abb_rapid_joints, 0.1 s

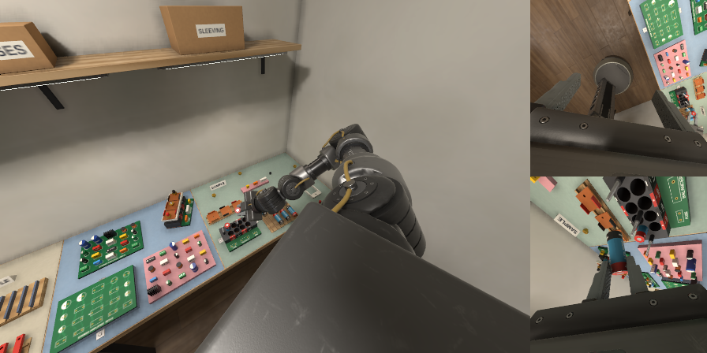R joints 49 71 -97 126 2 -47 39, 456 -350 181, 68 13 -72, -62 62 -48, 25. L joints 152 36 -129 120 -69 42 -166, 420 290 558, 0 0 -100, 50 -87 0, 110. Torso joints 925. Base. Head -52 44. Camera 101 -65 805, 44 -57 -69, -79 -61 0
T_ROB_R: MoveAbsJ [48.6,71.4,-96.6,125.7,1.8,-47.0,39.4], vmax, fine, tool0;
T_ROB_R: g_MoveTo 24.8;
T_ROB_L: MoveAbsJ [152.1,36.4,-129.0,120.0,-69.4,42.4,-165.7], vmax, fine, tool0;
T_ROB_L: g_MoveTo 110.0;
Set_torso [925.3];
Set_base [0.0,0.0,0.0];
Set_head [-52.1,43.8];

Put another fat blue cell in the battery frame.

T_ROB_R: MoveAbsJ [48.5,68.5,-94.9,125.2,-0.8,-45.7,61.2], vmax, fine, tool0;
T_ROB_R: g_MoveTo 0.0;
